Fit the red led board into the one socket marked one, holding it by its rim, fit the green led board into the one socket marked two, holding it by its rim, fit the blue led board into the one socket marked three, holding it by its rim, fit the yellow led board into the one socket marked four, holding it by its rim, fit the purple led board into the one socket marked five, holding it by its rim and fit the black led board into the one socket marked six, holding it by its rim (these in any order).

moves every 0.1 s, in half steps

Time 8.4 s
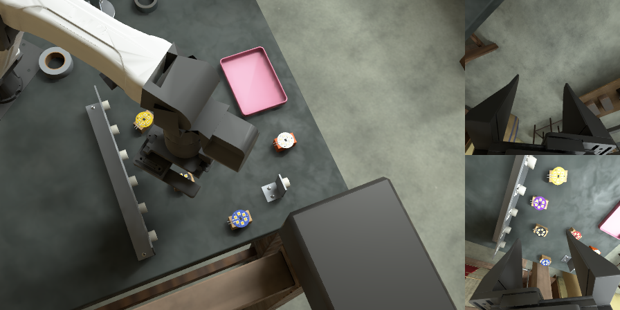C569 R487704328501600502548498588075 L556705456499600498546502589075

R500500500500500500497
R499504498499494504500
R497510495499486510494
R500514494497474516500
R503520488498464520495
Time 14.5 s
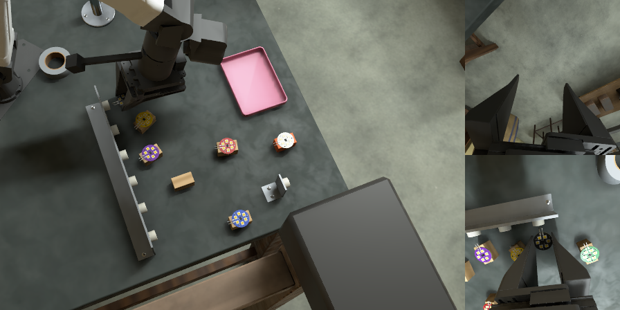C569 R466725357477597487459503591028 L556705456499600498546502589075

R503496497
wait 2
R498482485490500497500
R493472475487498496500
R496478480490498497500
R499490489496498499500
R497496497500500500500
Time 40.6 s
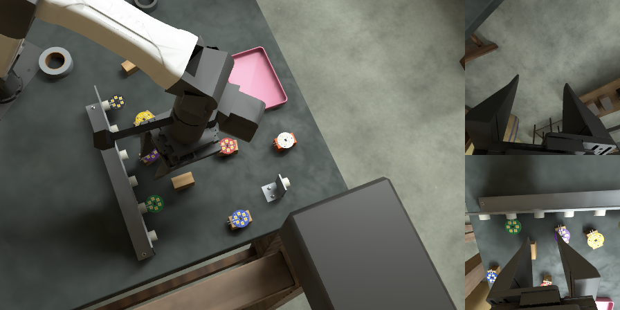C569 R481717326480596482445504584044 L556705456499600498546502589075

R498526570503486490503
R501536546502494492500
R502538528504500493500
R503520509502502494500
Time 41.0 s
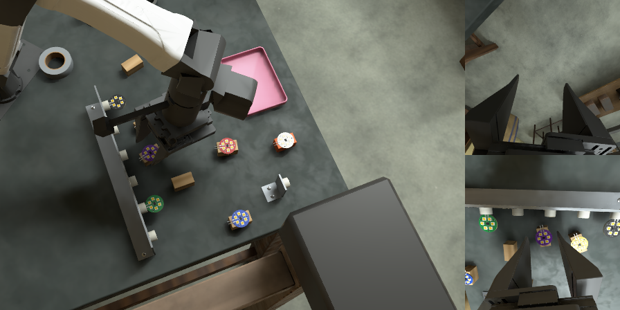C569 R479722332479596482441502580047 L556705456499600498546502589075

R503502497499500498500
R502494494
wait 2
R503514497496500499500
R504534499494500500500
R504546499493500502500
R500550500
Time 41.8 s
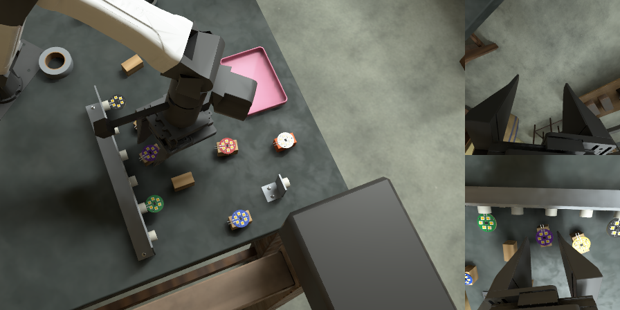C569 R480723332480596482441503580047 L556705456499600498546502589075

R500532500495500503500
R501508498498500499500
R501494496499500498500
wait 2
R502494499499500498473
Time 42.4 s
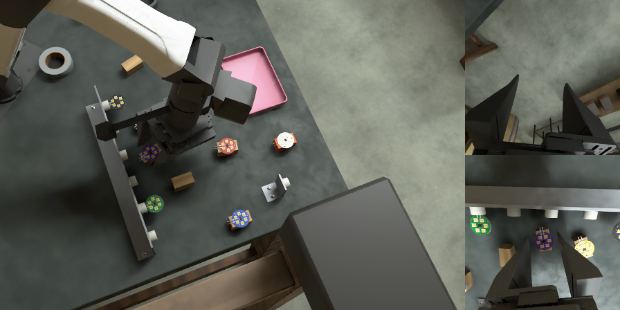C569 R479726332479596481441503580047 L556705456499600498546502589075

hold
hold
hold
R501482498
R497458497
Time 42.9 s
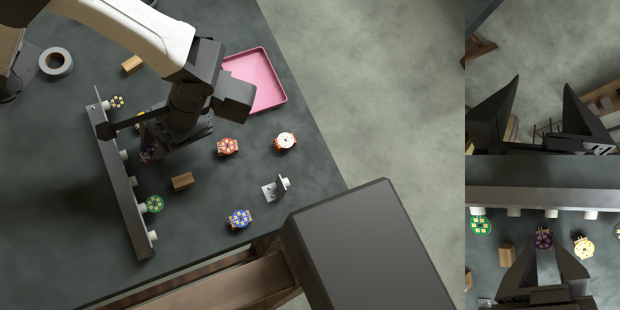C569 R479726332479596481441503580028 L556705456499600498546502589075

R496442505501502496500
R497432518502506494500
R496436536502512492500
R484456556504522493500
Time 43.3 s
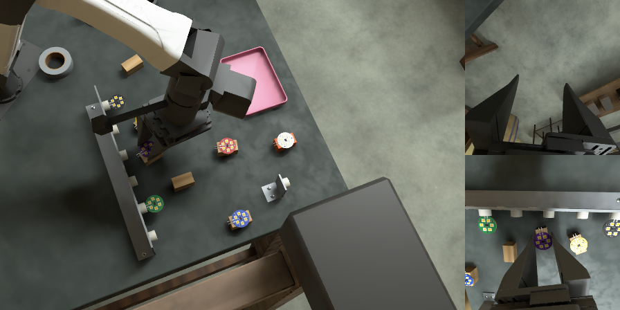C569 R479721333479596482442503581028 L556705456499600498546502589075

R478480575506530495500
R479498584505538491500
R476510574505540491500
R466518552502538492500
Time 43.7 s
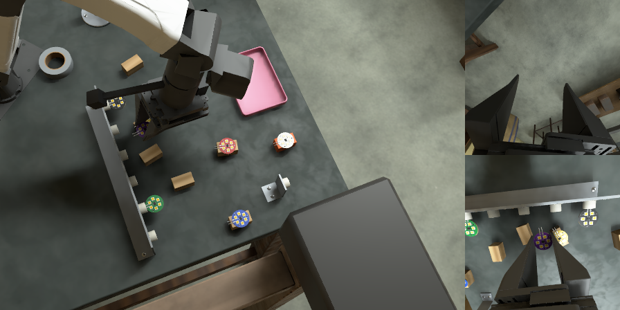C569 R476721342478597485453503588028 L556705456499600498546502589075

R469516528
R477510508497520489500
R487504500497510491500
R496500501499504496500
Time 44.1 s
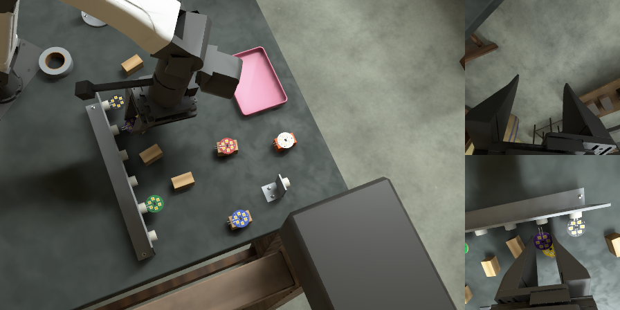C569 R471723344476596487460503592028 L556705456499600498546502589075

R501500502501502498500
R501500502
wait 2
R501502502501508490500
R501506502503514484500
R498508501501510490500
R496506499501504498500
